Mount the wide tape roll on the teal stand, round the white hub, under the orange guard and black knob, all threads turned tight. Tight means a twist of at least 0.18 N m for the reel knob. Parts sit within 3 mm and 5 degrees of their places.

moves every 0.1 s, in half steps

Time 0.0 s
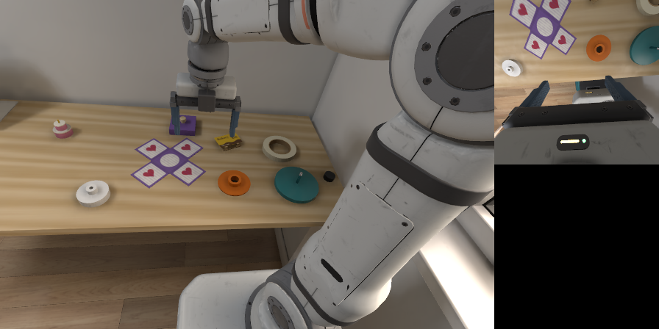C545 R492595362500600500599500513110e542511288

R500500500500500500460
R508504508500500500460
R520512522500500500460
R537524542
R555536559500500500460
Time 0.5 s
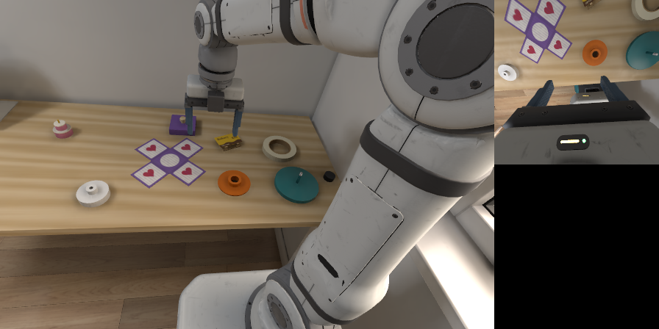C545 R498598368500600499599500513088e541511290

R565542571500500500460
R569544573500500500461
R569544575
R569544575
R569544575502500498500
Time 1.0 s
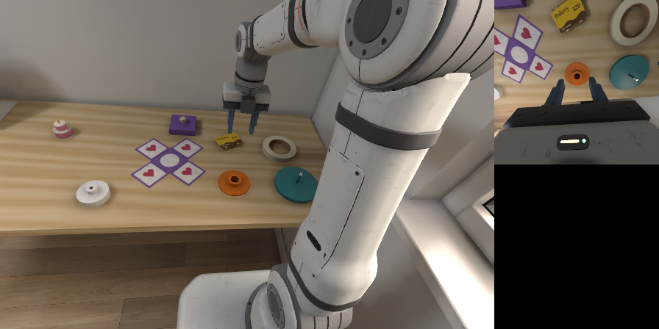C545 R515610387500600499599501513044e539513304

R569544575
R571546575
R569546575
R567550573
R563558569502502500500
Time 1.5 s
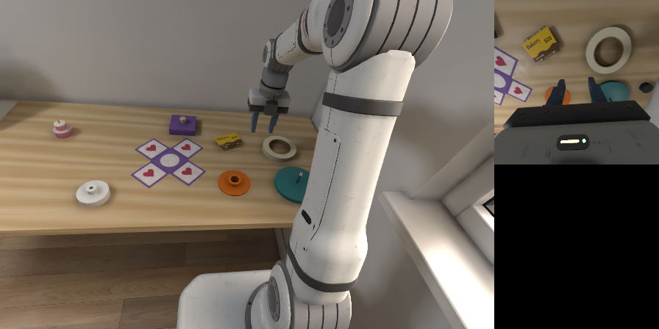C545 R533622406500600499599500513044e540518323

R555566559
R541568545
R524558528
R512544512
R504526504
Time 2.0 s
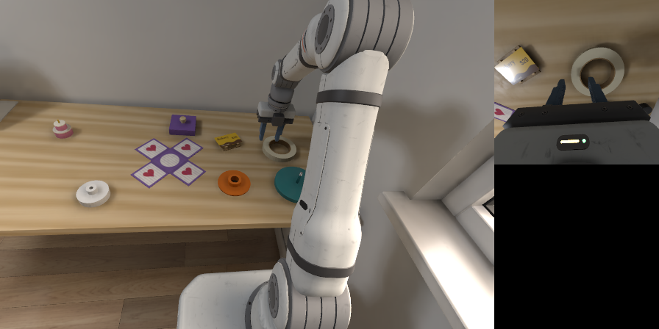C545 R540637415500600500599500512044e543526338

hold
hold
hold
hold
R500502498
R498514496
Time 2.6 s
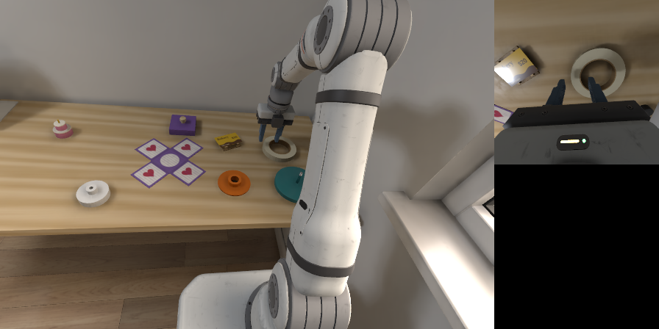C545 R540638415500600500599500512044e543526338

R498526494
R498534496
R500532498
R500528500
R500522500
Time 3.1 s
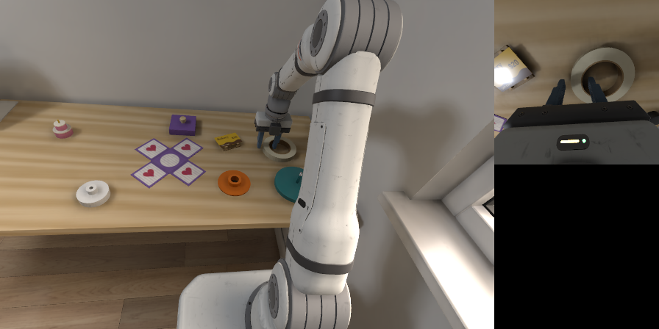C545 R540645414500600500599500512044e543528342

hold
R500504498
hold
R500500500500500500467
hold
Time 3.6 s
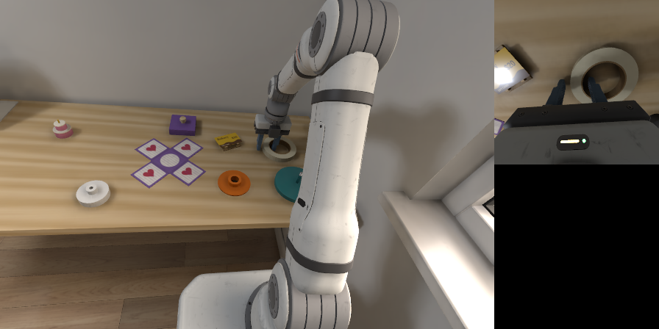C545 R540647414500600500599500512044e543529342

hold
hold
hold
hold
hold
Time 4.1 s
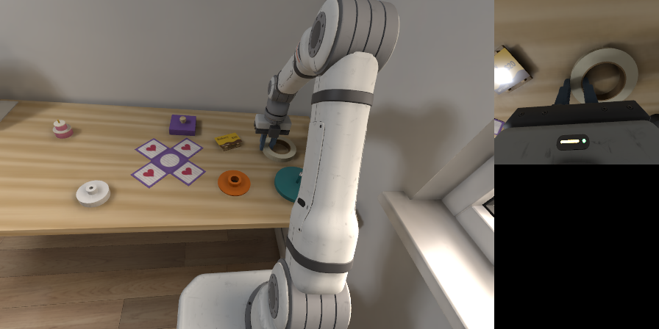C545 R540647414500600500599500512022e543529342

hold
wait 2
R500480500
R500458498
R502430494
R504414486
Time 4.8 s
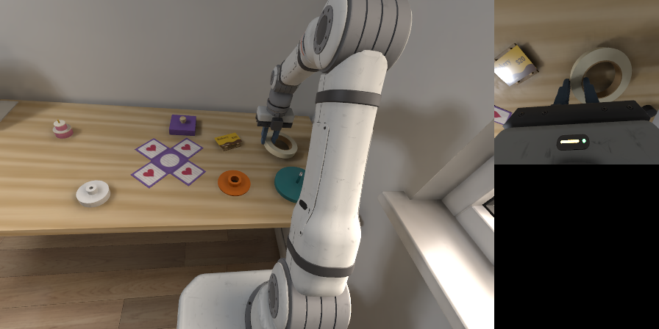C545 R540637413500600500599500512026e543526338

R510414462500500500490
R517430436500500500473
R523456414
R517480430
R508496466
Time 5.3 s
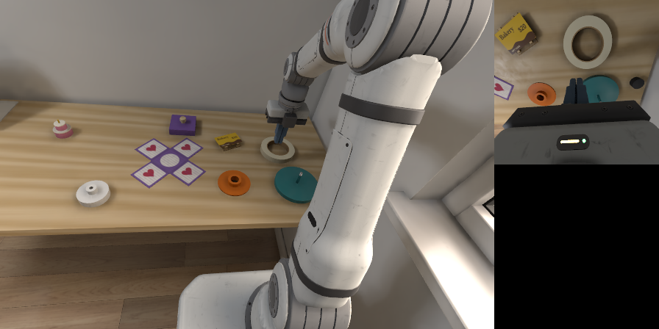C545 R544624397500600501599500512000e545517319

hold
hold
hold
R494502516500500500540
R486508536500500500540
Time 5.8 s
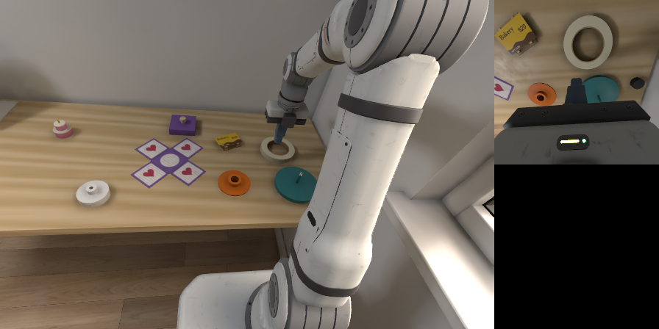C545 R543624400500600500599500512000e545517320

R477520558500500500540
R473530570500500500540
R477548556500500500536
R486562532
R496556512
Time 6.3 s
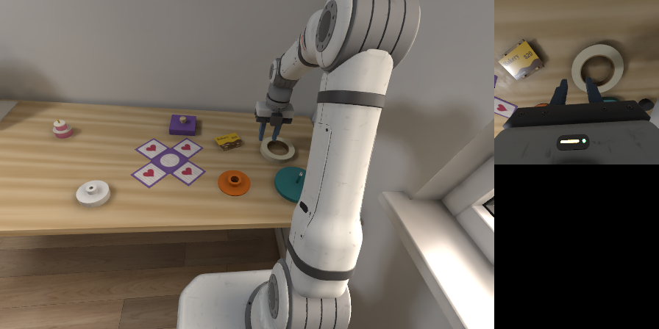C545 R538636412500600500599500512039e542524335

R498538504
R500516500
R500504498
hold
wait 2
R500512500
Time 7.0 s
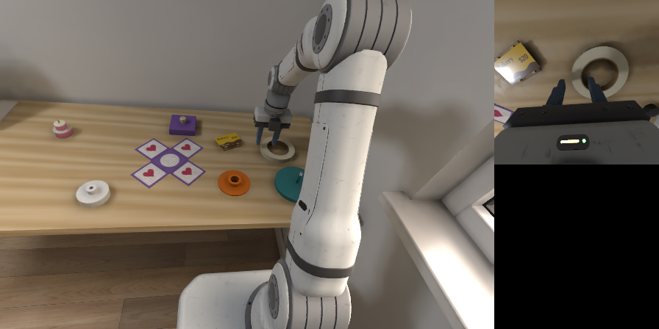C545 R538639412500600500599500512044e542526337

R502524500
R502528500
R500526500
R500522500
R500518500
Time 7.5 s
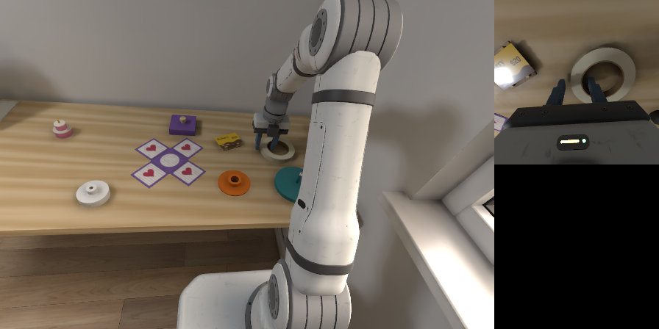C545 R538646412500600500599500512044e542528341

R500510500
hold
hold
R500498500500498500467
hold
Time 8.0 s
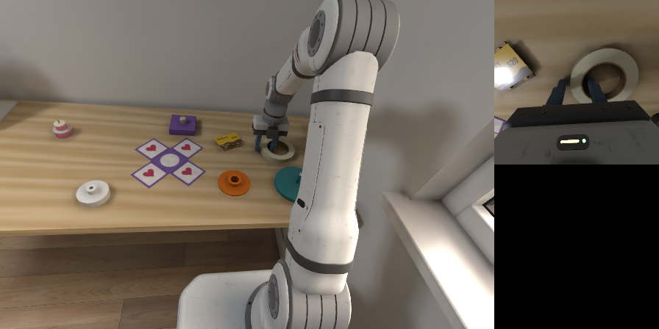C545 R538647412500600500599500512044e542528342

hold
hold
hold
hold
hold
hold
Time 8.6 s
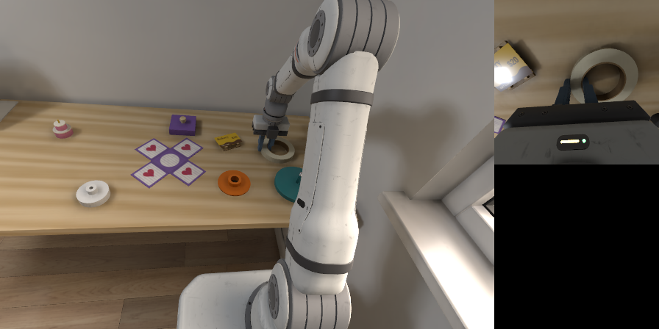C545 R538647412500600500599500513022e542528342

R500482500
R500460498
R502432494
R504416488
R512414466
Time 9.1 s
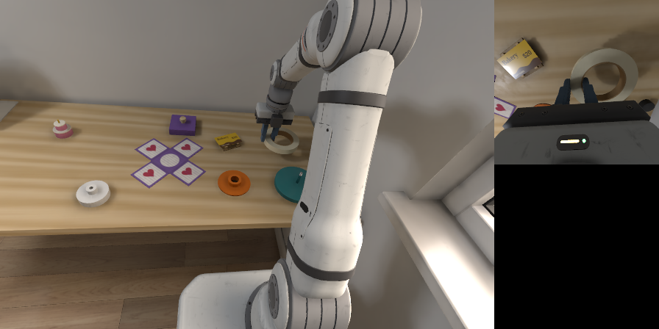C545 R539632411500600500599500513022e542524335

R519428440
R527454418
R529476408
R531492404
R531500404
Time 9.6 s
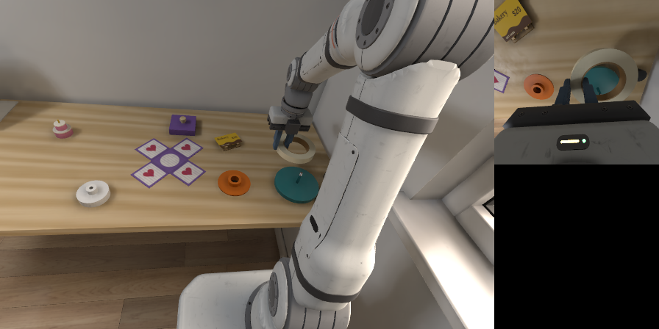C545 R546624388499600501599501513022e545515313

R527508412
R523514428
R515518452
R510518474
hold
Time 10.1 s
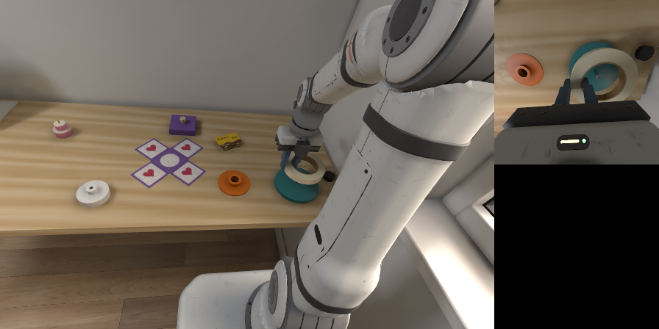C545 R551628375500600500599500513022e546512302

R500504498
R500500500500500498500
hold
hold
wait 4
R500516500
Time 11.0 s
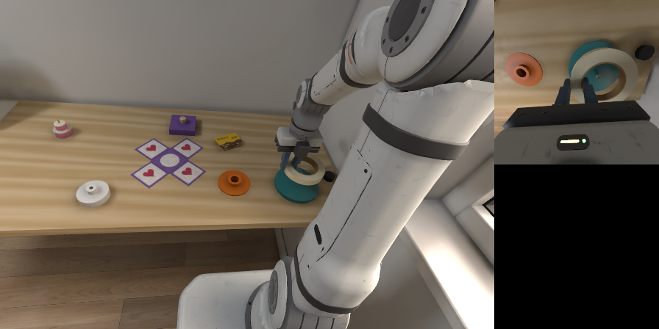C545 R551628375500600500599500513022e546512302

R500534498
R500550500
R500552500
R500544500
R500532498
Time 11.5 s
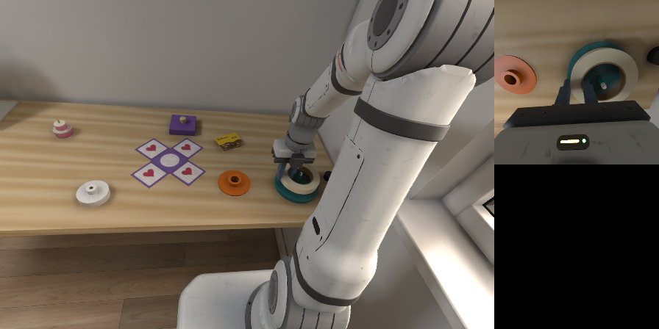C545 R551640375500600500599500513022e546514310

R500520498
R500514500
hold
hold
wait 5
R500500500500502500512
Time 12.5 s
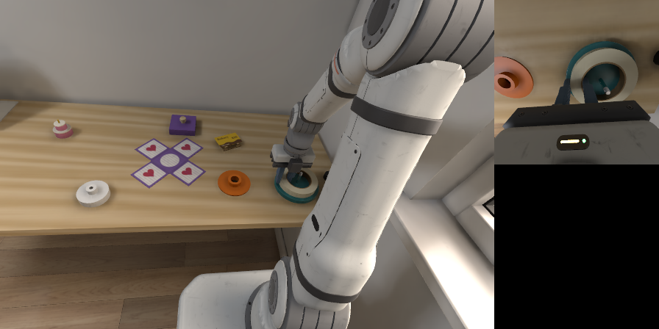C545 R550643374500600500599500513022e546515313

hold
R500500500500500500500
hold
hold
hold
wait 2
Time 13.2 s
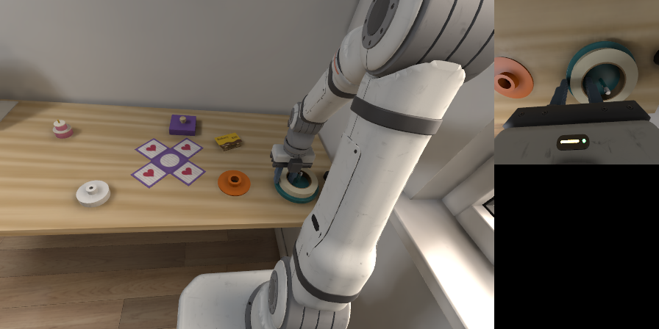C545 R550643374500600500599500512034e546515313

R500480500
R496456500
R482430496
R462422492
R430436487
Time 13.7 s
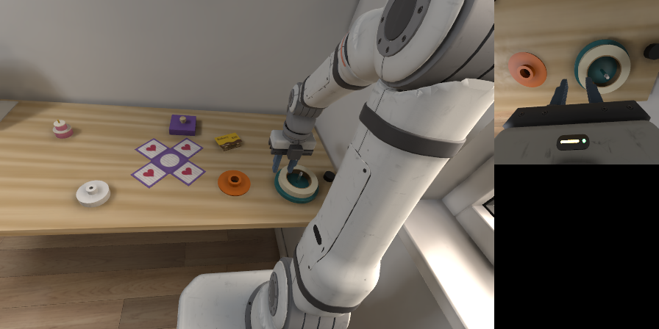C545 R547631374500600500599500512034e545512303

R404462483
R392484479
R390494477500500502510
R388498479
R386500479
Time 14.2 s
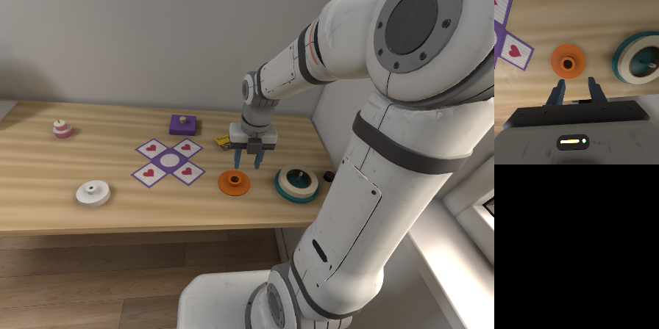C545 R517625368501600501599499512044e541511297

R386502479498500502500
R388502479
R388502479
R388502479
R386502479
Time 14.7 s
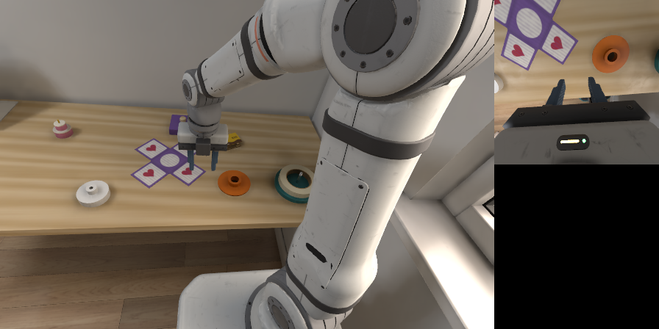C545 R488625362501600500599499512044e534512301

R386502479
R388502479
R388502479
R388502479
R386502479
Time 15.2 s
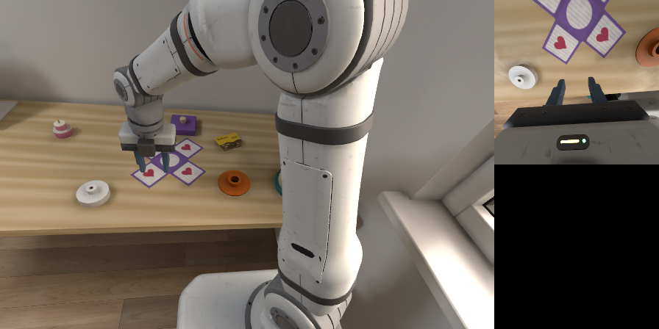C545 R459625357500600500599500512044e521516306

R388502479
R388504479
R390508479
R392516479
R406532483
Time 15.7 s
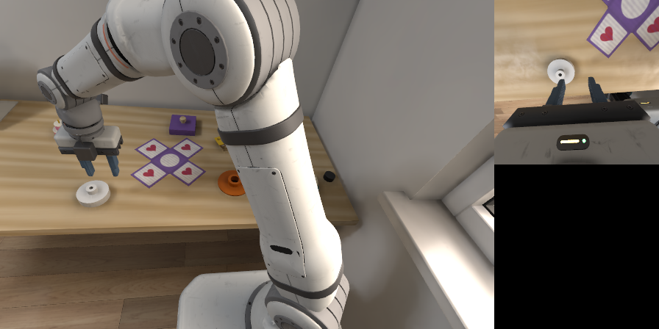C545 R433627352500600500599500512044e503523310

R426544487
R456542493
R480534496
R496518500
hold
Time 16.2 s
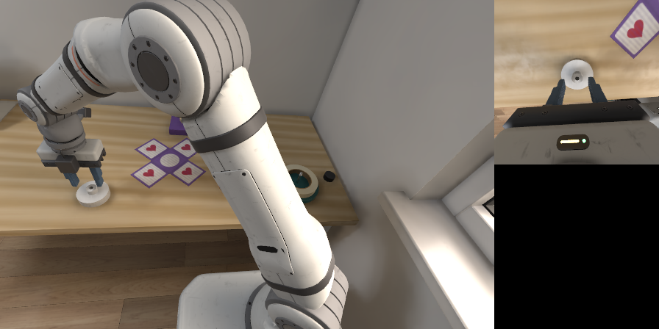C545 R423636350500600500599500512044e493529312

hold
hold
R500500500
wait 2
R500510500
R502520500
R500526500
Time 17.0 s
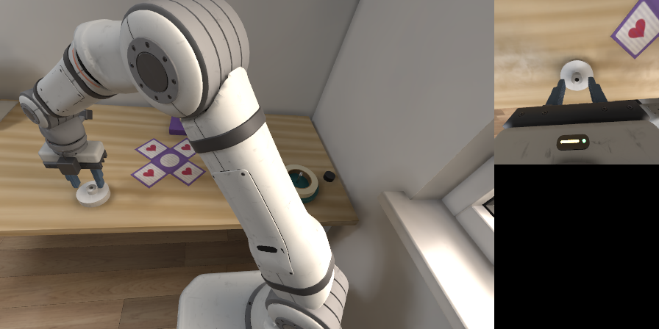C545 R423638350500600500599500512044e492530313

R500524500
R500520500
R500516500
R500510500
hold
